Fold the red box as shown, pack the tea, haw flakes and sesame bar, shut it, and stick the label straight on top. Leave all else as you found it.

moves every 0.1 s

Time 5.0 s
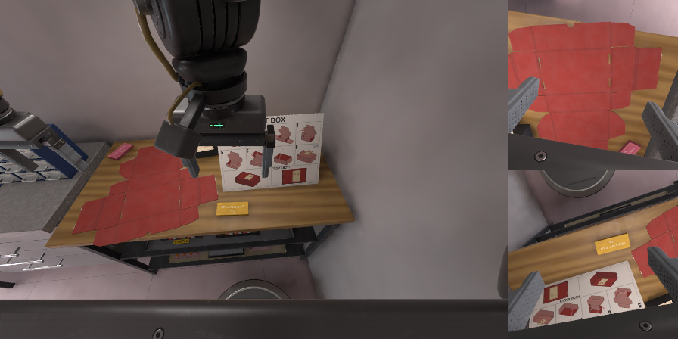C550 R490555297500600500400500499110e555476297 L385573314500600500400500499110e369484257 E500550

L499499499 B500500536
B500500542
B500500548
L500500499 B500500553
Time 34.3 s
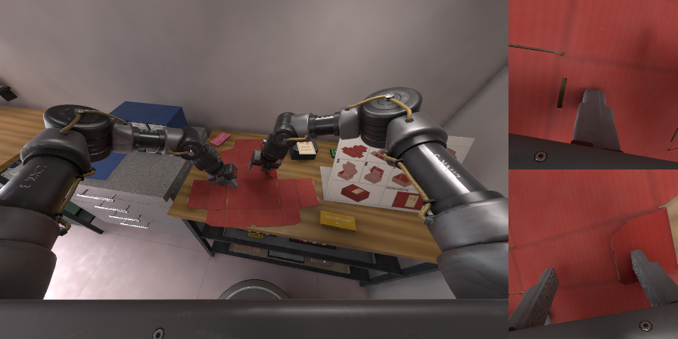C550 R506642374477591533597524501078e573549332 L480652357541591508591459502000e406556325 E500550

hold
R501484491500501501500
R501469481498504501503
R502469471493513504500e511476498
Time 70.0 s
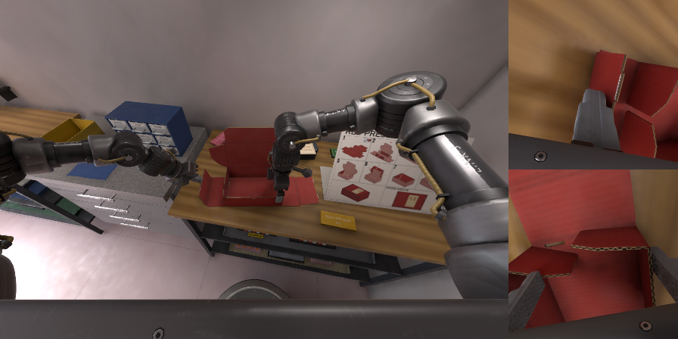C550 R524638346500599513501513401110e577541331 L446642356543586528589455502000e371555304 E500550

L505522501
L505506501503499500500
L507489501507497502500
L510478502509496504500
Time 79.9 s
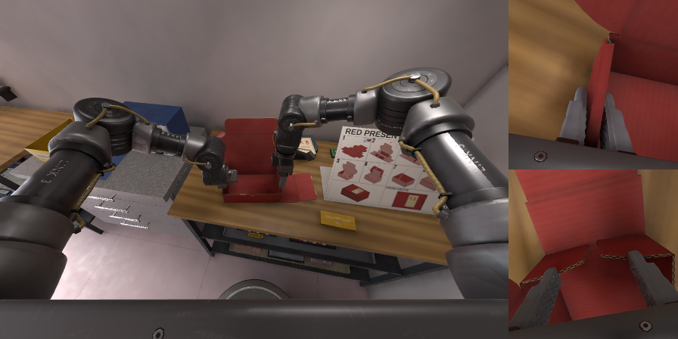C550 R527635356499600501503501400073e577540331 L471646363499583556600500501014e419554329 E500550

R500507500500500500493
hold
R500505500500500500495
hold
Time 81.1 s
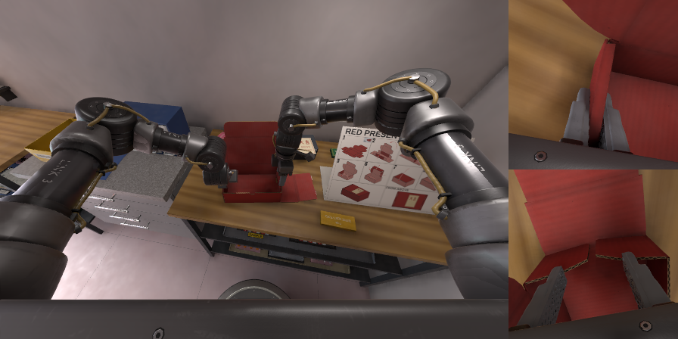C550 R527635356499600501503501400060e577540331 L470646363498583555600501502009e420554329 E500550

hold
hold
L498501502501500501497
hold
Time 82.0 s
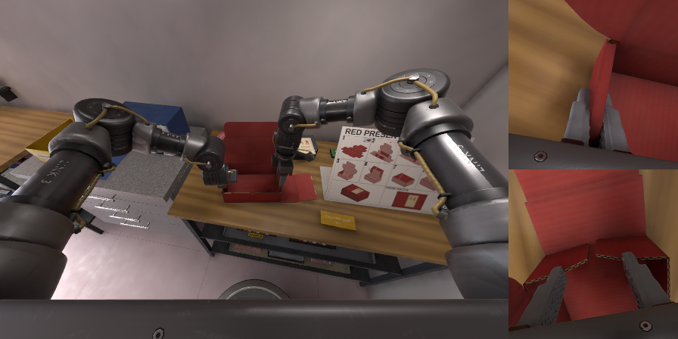C550 R527635356499600501503501400060e577540331 L470646364499583556600500502009e419554329 E500550

L498519501501500500500
L498522501
L498524501
R499505501
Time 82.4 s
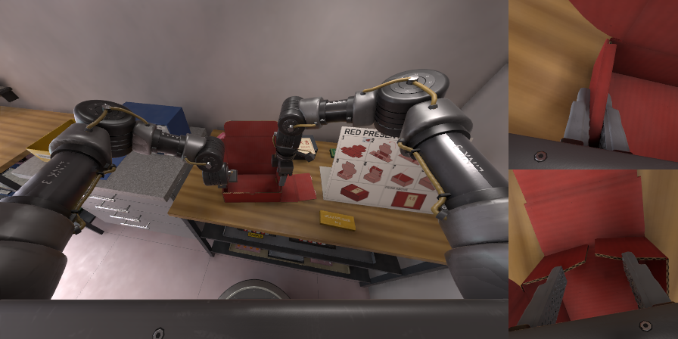C549 R527636357499600501503501400060e577541332 L470646365499583556600500502009e418555330 E500550

R499503504 L499503504499500500509
hold
hold
L500502501
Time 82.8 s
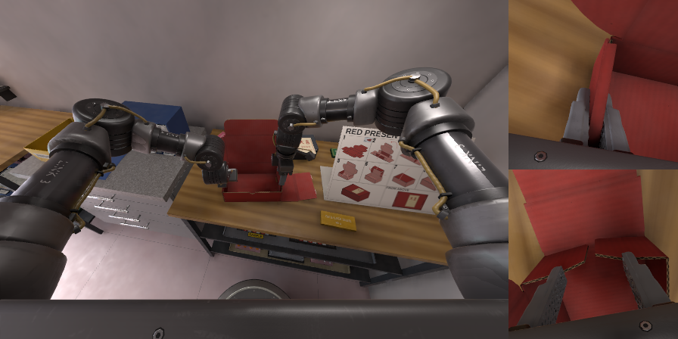C550 R527635356499600501503501400060e577540331 L470646364499584555600500502009e418554329 E500550

hold
hold
R500504500 L500505501
R500506500 L500508501
L500511501501500500500
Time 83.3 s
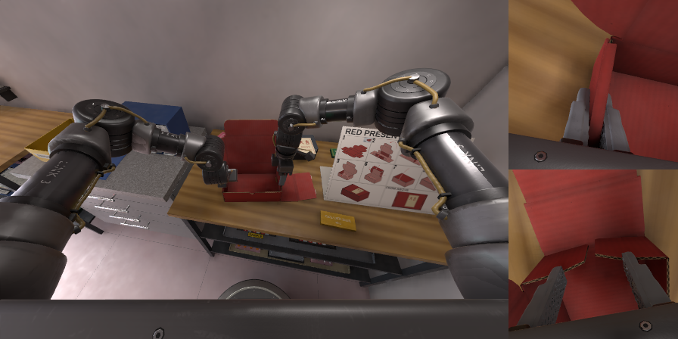C550 R527635357499600501503501400060e577540331 L470646365499584555600500502010e418555329 E500550

L500513501
hold
hold
hold
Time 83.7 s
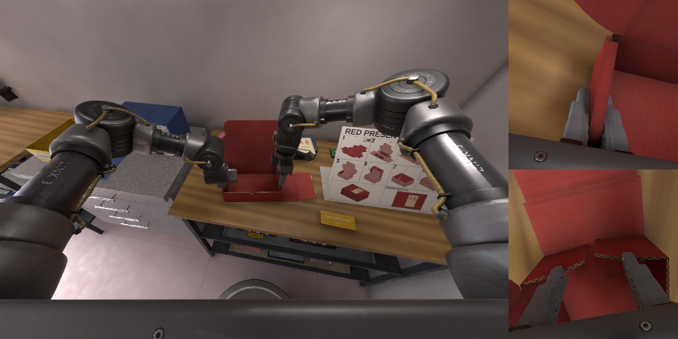C549 R527635357499600501503501400060e577540331 L470647365499584554600500502010e418555329 E500550

L500511501
L500513501
hold
hold
hold
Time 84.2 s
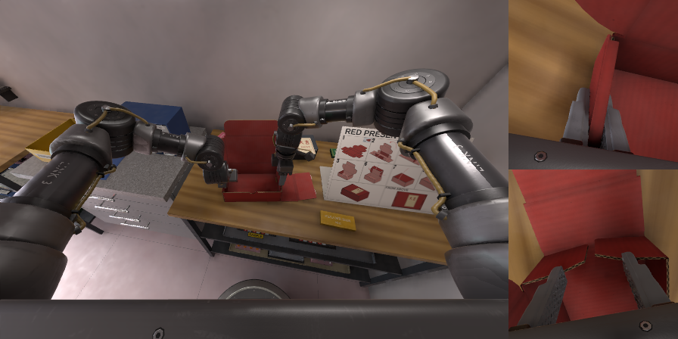C549 R527635357499600501503501400060e577540332 L470647365499585553600500502010e418555329 E500550

L500513502
L500514502
hold
hold
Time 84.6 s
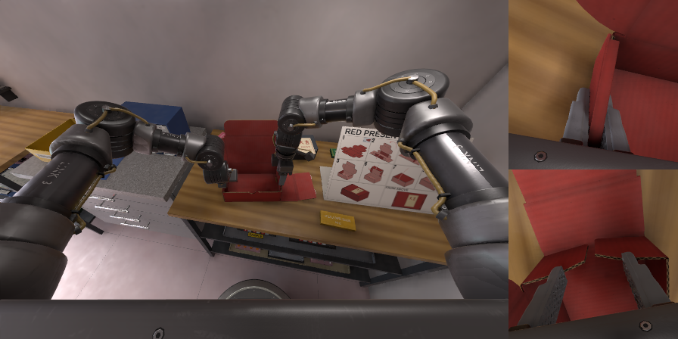C549 R527635357499600501503501400060e577540332 L470648365499585552600500502010e418556329 E500550

hold
L500509502504500500510
L500505502505500500508
L500500502
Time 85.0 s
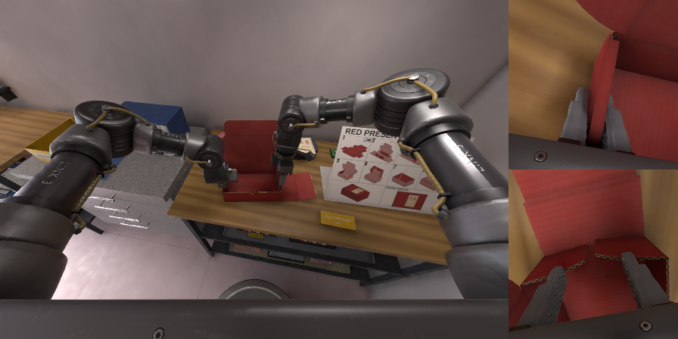C550 R527635357499600501503501400060e577540331 L470647364499585553600500502018e418555329 E500550

L500495502
L500495502
hold
hold
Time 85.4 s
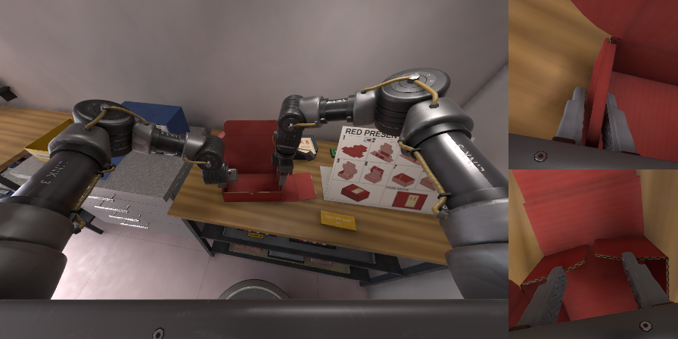C550 R527635356499600501503501400060e577540331 L470646364499583555600500502018e418555329 E500550

hold
hold
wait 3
L500500500
hold
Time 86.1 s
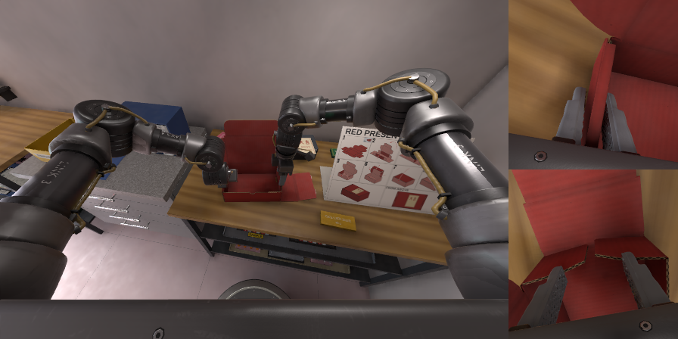C550 R527635356500600501503501400060e577540331 L470646364499583556600500502018e418555329 E500550

hold
hold
R500497501 L498503504499501500500
R502489499500500500493 L497505506499501500493
R508486490 L496505505
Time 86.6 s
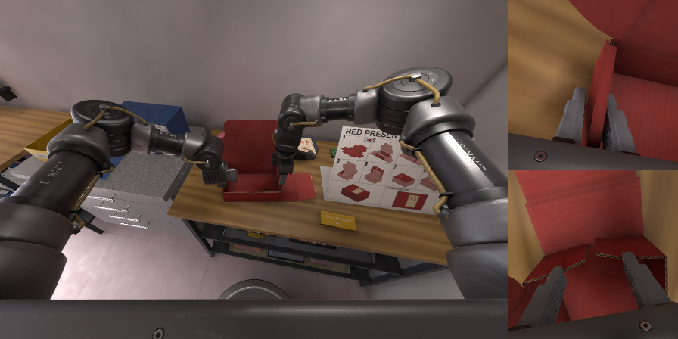C550 R528633356499600501503501400060e577539330 L470646365499583555600500501012e417555328 E500550

R516489478 L498503502500500500495
R522492472500500500493
R523494474500498500500 L499502500
R521500484501488498493 L497502497
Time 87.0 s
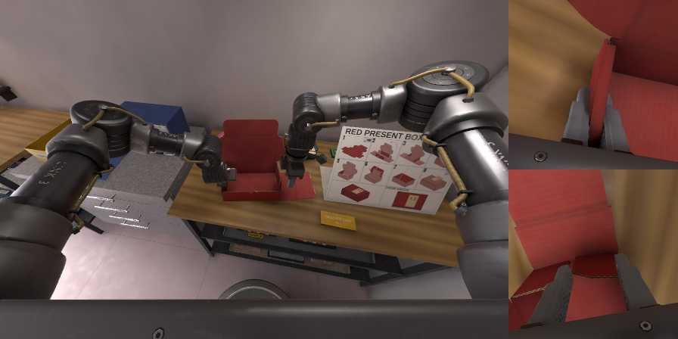C550 R535629347499600501504501400046e588536328 L469646365499584555600500501009e417555328 E500550

R518507495503477496500e510494497 L495502494501500500497
R517510500504470495493 L491502488
R516510501504468495500 L488502484501500500497
R517510501504468495493 L486502480
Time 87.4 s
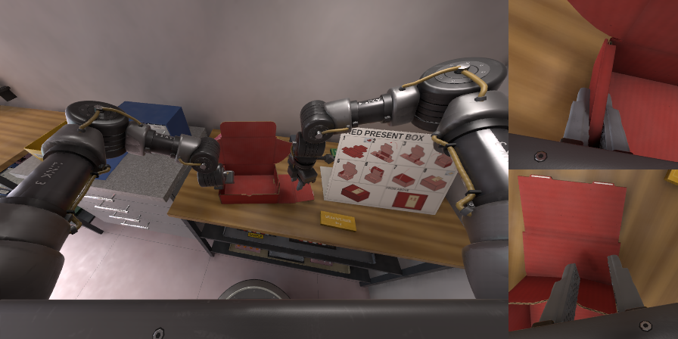C550 R542632345503600506535504406032e591535327 L467646362499584555600500501009e414555327 E500550

R517511501504468496500 L486502479e490500498
R517511501505468496493 L486502480e491499498
R517511501505468495500 L487502482
R517510501505469495493 L489502485
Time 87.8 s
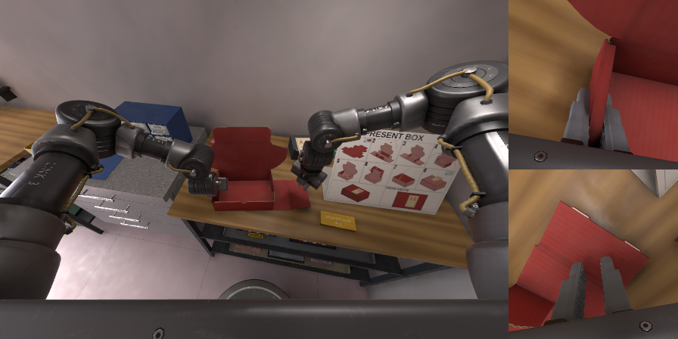C550 R549637346505599515576506435018e596536326 L461646353499584555600500501009e410554327 E500550

R516510501504469495500 L492502490
R516510502504469496497e516502494 L495502494
R516511501504468495500
R516510501505468496497e523510491
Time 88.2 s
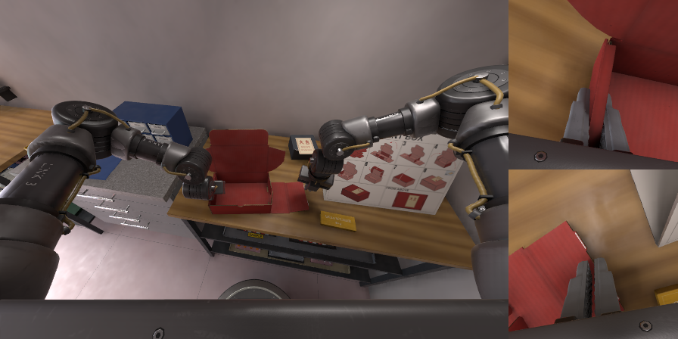C550 R555641346503598522595504468005e602537324 L459646351499584555600500502009e409554326 E500550

R514509500504470496500e528519489
R510506500503481497500e521514491
L500502500
hold
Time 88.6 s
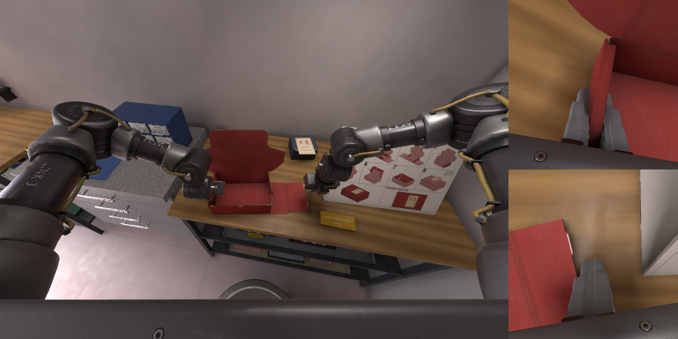C550 R560644347500596527600500501000e609542321 L459647351499584555600500501009e409555326 E500550

R499500500500500500500
hold
hold
R497516504
